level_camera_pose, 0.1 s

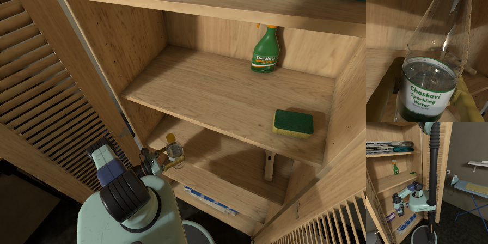R -101 713 404, 88 0 48, 48 0 -88, 57. Camera 1611, -9 78 61, 99 11 0
R475678351588500548548500412057

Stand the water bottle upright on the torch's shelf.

R482678361584500554554500416048
